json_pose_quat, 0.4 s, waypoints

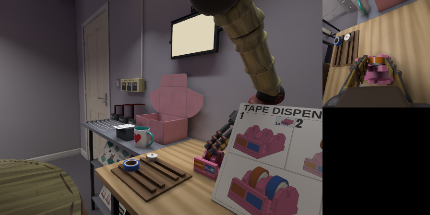R 720 90 73, -29 53 -79, 93 -1 -36, 56. Base. Camera 131 -220 308, 68 73 -12, 73 -68 2
{"arm": {"position": [0.720, 0.090, 0.073], "rotation": [0.314, -0.708, -0.628, -0.071], "gripper": 0.056}, "base": [0.000, 0.000, 0.000]}

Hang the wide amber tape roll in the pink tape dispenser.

{"arm": {"position": [0.720, 0.091, 0.073], "rotation": [0.314, -0.708, -0.629, -0.070], "gripper": 0.070}}
